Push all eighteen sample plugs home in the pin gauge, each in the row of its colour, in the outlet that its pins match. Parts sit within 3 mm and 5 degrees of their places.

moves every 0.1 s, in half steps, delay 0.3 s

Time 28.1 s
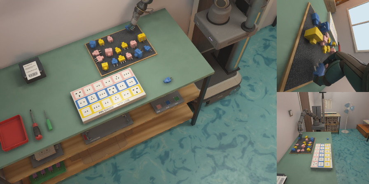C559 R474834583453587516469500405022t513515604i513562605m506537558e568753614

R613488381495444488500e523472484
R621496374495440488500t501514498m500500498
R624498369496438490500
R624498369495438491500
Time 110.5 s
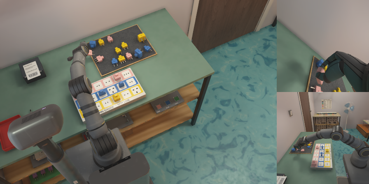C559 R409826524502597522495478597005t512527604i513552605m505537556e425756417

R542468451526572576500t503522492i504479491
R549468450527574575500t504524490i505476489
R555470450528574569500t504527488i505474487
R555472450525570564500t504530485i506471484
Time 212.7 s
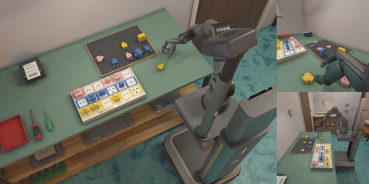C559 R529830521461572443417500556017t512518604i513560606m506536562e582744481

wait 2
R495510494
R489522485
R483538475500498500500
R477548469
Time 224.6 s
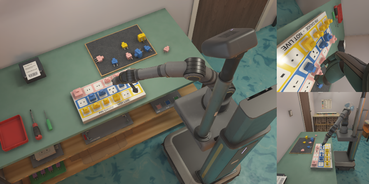C559 R467824475524583551404527503016t513519604i513559605m506536561e549742434

R619494646438552491500
R620496647435550502500
R623498648436546512500e530522610
R626500648438544524500
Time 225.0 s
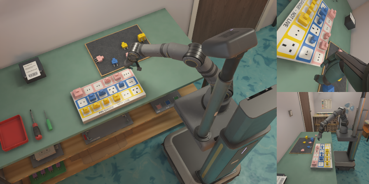C559 R484823494544588517411541519017t513519604i513559605m505537562e550741446

R627500646443542535500
R629504645448542547500
R630506644455540554500
R630508641466538563500
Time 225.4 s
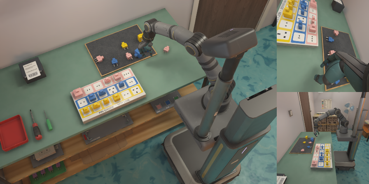C559 R503823516537589474414544526017t513519604i513559605m505537562e555744464

R628512635476536565500
R615522617487532563500
R594530595493526552500
R562534563498518537500
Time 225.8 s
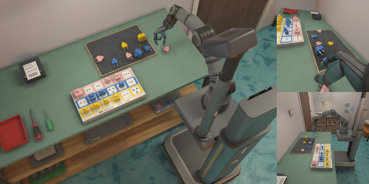C559 R522824538502585448410525537017t513519604i513559605m505537562e567751483

R534532534
R512522513
hold
hold
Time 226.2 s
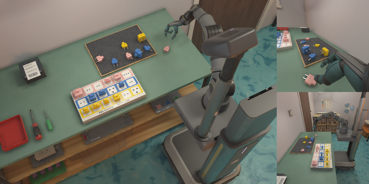C559 R536828553472579446413502549017t513519604i513559605m505537562e580762495

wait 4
R500500497
hold
hold
hold
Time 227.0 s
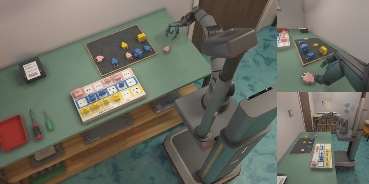C559 R536830554470579447413500549017t513519604i513559605m505537562e582764496

hold
R499510496
R496522490
R491538481
R488548478e489504499
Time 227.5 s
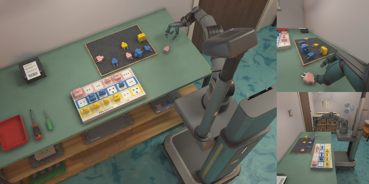C559 R536830553470579447413500549017t513519604i513559605m505537562e582764496

R487552477
R488552481
R494550487
R497546494
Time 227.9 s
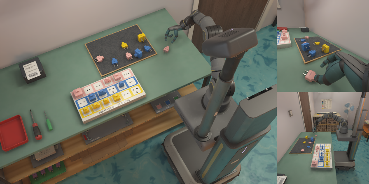C559 R535836551470579447413500549017t513519604i513559605m505537562e581764496

R500536497
R500526500
hold
hold
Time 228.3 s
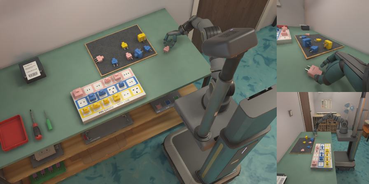C559 R534844548470579447413500549017t513519604i513559605m505537562e580766497

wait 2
R500500500t500504501i500495500
R503502500
Rt500504500i500495500
Rt500506500i500494500
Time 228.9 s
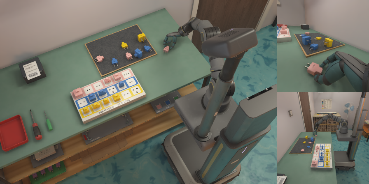C559 R534847549470579447413500549016t513519604i513559605m505537562e580768498

R500500500i500495500
Rt499505500i500494500
Rt500507498i501493498
R500498500t501519493i503481492m500500498
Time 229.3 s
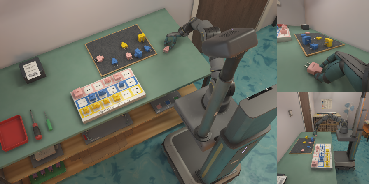C559 R534847549470579447413500549008t513524605i513553606m505537562e580768498

R500488500t503530485i506471484m500500497
R500472500t502525489i505476488
R500448500t501517494i503484494m500500497
R499426499t501515495i503486494
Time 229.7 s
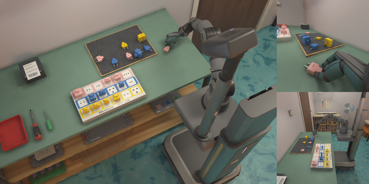C559 R534847549470579447413500549006t513525605i513551606m505537562e580768498

R497410497m500500497
R490404492502498496500t501517494i502484493
R464412476504492483500t502520493i502481492m500500497
R433426456507484469500t503522491i503478490
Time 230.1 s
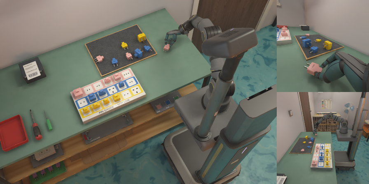C559 R534839548470579447413500550006t513526604i514551605m505537558e580762495

R393446430515476454500t503525489i505475488m500500498
R366462411523470444500t504528487i506473486m500500498
R348472398533468441500t505531485i506470483e395462411
R342476392541468444500t504530485m500501498
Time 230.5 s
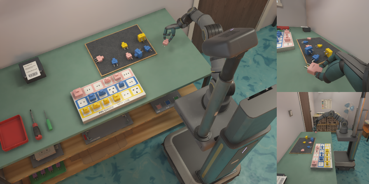C559 R528825544480583448411508545005t513526604i513551605m505537555e574753488

R340476389549466450500
R341476387556466457500
R343476386561464469500t504527488i506472486
R344476385563462478500t504530485i506470483
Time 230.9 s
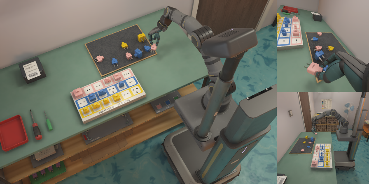C559 R505821529516591463410530533005t513527604i513551605m505538553e558748474

R347478385566460489500t504527488i506472486
R349480384567456496500t504530485i506470483
R351484384565452506500
R353486382564448514500
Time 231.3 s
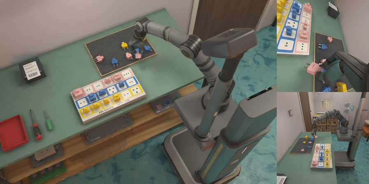C559 R481818512538593499411537526005t513527604i513551605m505538552e546749458

R356490385560444521500
R357492387555440528500e466536415
R358494388549436534500e470538428
R361498391545432535500
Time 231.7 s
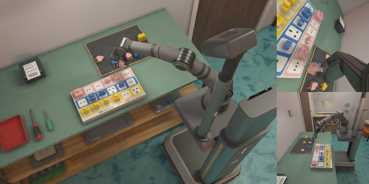C559 R456815495530586541405527514005t513527604i514551605m505538552e538753444

R368506399538430536500
R381518411530434533500
R410538436520448525500
R441554459513464518500
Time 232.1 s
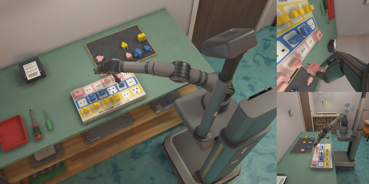C559 R435814480501575566401512489005t513527604i514551605m505538552e534758435

R471556483507480510500
R489548497
R497528503t503527487i505472485
R501514504t503520492i504479490
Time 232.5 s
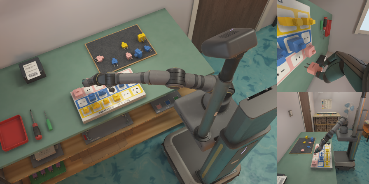C559 R417818467469563571409501460005t513527604i514551605m505538552e530766433

Rt502513496i502485495
hold
hold
hold
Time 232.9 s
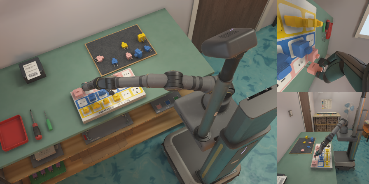C559 R415824466465561571410500456005t513527604i513551605m505538552e529770433

hold
hold
R501498504
hold
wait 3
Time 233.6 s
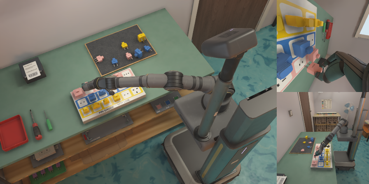C559 R415824466465561571410499456006t514526604i513551605m505538552e528770433

Rt501515495m499496501
hold
hold
hold
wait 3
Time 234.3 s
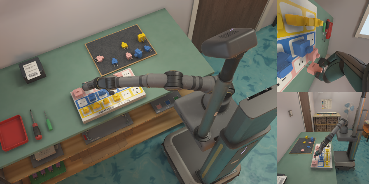C559 R415824467465561571410500456004t514526604i513551605m504534553e528770433

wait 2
R501502501
R501506501501498499500
R501510501
R501512501503496497500
R501514501
R501514501
R501512501
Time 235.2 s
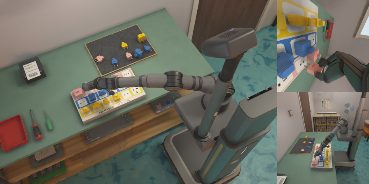C559 R415825467465561571411500455004t514526604i513551605m504534553e528770433

R500510500
R500508500
R500508500
R501508501
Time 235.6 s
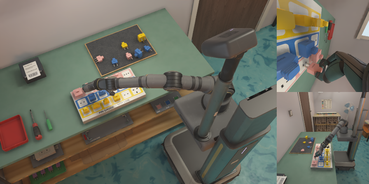C559 R415828467465561571411501454004t514526604i513551605m504534553e528772433

R501510501
R501510501
hold
hold
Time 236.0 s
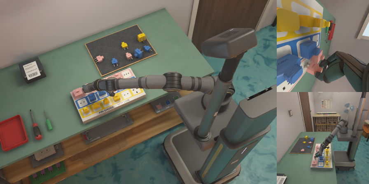C559 R415829467464561571411501454004t514526604i513551605m504534553e528773433

hold
R503510503
R504516502
R504524502
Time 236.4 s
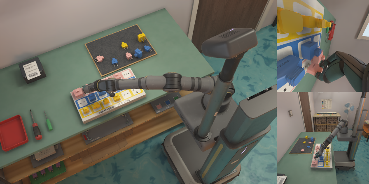C559 R415830466464561571411501454004t513526604i513551605m504534553e527773433

R504528502
R503526503
R504530504
R504530504
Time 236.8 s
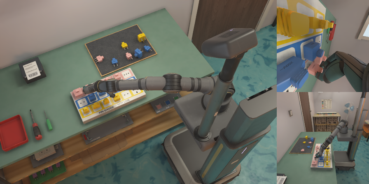C559 R415832466464560571411501454004t512526604i513551605m504534553e527774432

hold
R504520504
R501508504
R501502504
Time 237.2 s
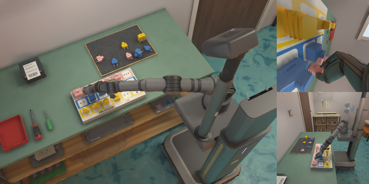C559 R415833466463560571411500454004t510526604i513552606m504534553e527776431

R500496503
R500494503
hold
hold
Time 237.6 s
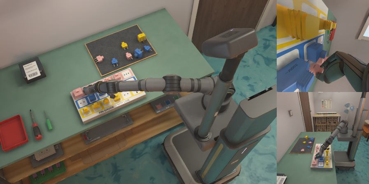C559 R415833466464560571411501454004t511526604i513551606m504534553e527775432

hold
Rt502511497i502489496
Rt501504499i501496499
Rt500499500i500501500
R501496501t500499500
R503488503t500498500i499502500
R507476505500502500500t500498500i499502500
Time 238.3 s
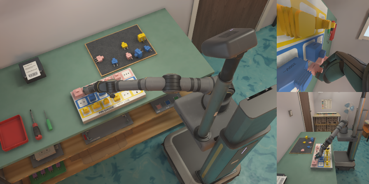C559 R415833466464561571411501454006t512524604i513552606m504534553e527775432

R520462517494508497500t500495500i500507500m500500501
R541454536486518494500m501502504
R573460566475534487500t500497500i500505499m501500505
R602470591464548484500i500502499m501500505
R623482609456558481500m500501505
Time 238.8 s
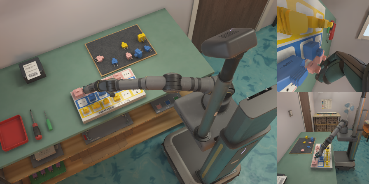C559 R417829467466562571410501456012t512521604i513557606m504534554e528770433

R636490623451562482500m500502504
R641494626448562485500i500499500
R644496629447562489500
R644494629446562495500
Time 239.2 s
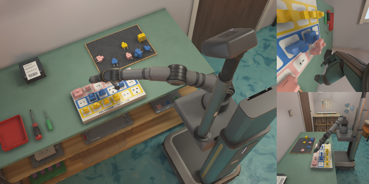C559 R430825479485574565403502475016t512519604i513560605m505535559e533760437

R645494630448560499500
R647494629449558503500
R648496630450556507500
R649498629451556512500e566478573
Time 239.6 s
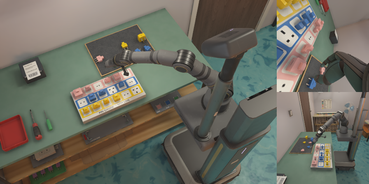C559 R453825498509590542401506508016t512519604i513559605m505536562e541750448

R649498629454554515500
R648498628458552519500
R651498628461550522500
R652498626463548528500
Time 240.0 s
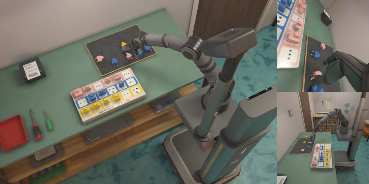C559 R479825520514599508409510540016t512519604i513559605m505536562e554744464

R654500625467548530500
R654500625470546533500
R653500624476546533500
R653502624480544534500
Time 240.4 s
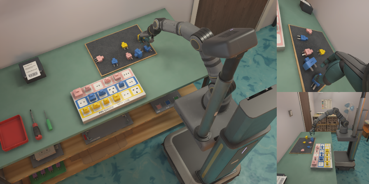C559 R503825540500599484422510562016t512519604i513559605m505536562e566744475

R651500622484542536500
R649502616488540535500
R639500609493538534500
R612502585497530527500
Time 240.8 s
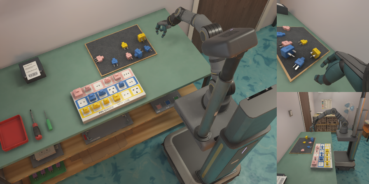C559 R523824557480594474436508576016t512519604i513559605m505536562e576748483

R581500562499522520500
R545500535
hold
hold
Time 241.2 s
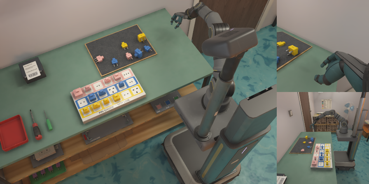C559 R545824575457587475452502588016t512519604i513559605m505536562e587756492

R501500501500502500500
R500500500
hold
B499498502
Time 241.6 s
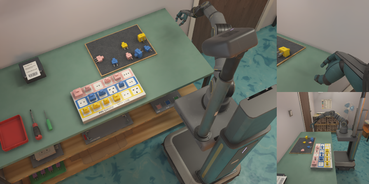C559 R551824579452585477457500590016t512519604i513559605m505536562e590759494

B498493507
B495484516
B493474525
B490464535
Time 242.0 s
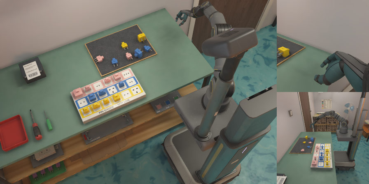C559 R551824579452585477457500591016t512519604i513559605m505536562e590758494

B488456543
B486449550
B485443556
B484437562
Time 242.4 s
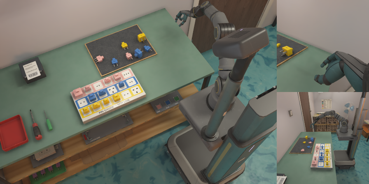C559 R550824577454585474452500588016t512519604i513559605m505536562e595758495

B483432567
B482428570
B482426572
B482426572
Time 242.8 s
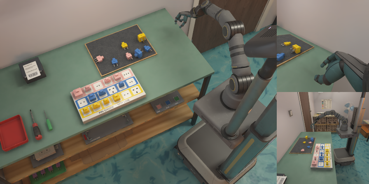C559 R550824573458585468439500579016t512519604i513559605m505536562e607758499

B482426572
B482428571
B482431568
B483435564
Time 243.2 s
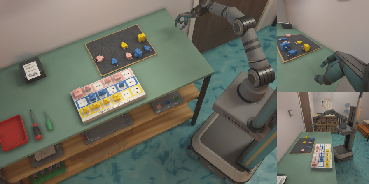C559 R551824569465585460425500566016t512519604i513559605m505536562e621758507

B485440558
B486446552
B488454545
B490462538
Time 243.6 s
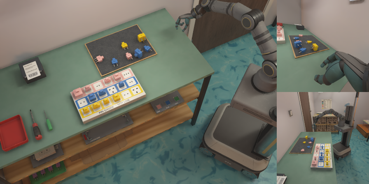C559 R552824564473585454414500551016t512519604i513559605m505536562e633758516

B492471530
B494480520
B496489511
B500495505
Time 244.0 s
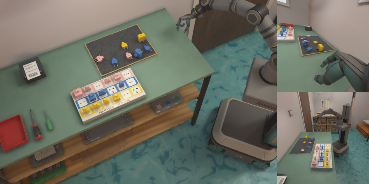C559 R554824562479585451408500539016t512519604i513559605m505536562e640758525

B503493506
B507487512
B511478519
B515471525
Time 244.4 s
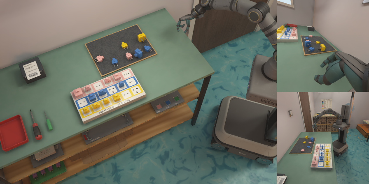C559 R554824560481585450406500535016t512519604i513559605m505536562e641758528

B518464532
B521458538
B524452543
B527446547
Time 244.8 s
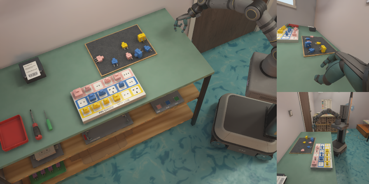C559 R549824562484585450405500531016t512519604i513559605m505536562e639758533

B530442552
B533438556
B535435558
B536433560
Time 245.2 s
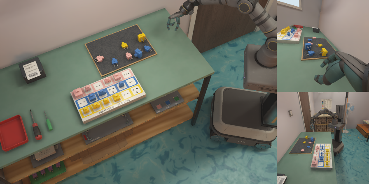C559 R539824565490585448402500520016t512519604i513559605m505536562e630758547

B536432562
B537431563
B537431562
B536432561
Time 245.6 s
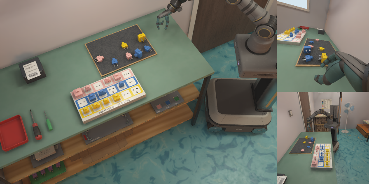C559 R520824568499585447400500502016t512519604i513559605m505536562e612758568

B535434560
B534436558
B532439554
B529444550
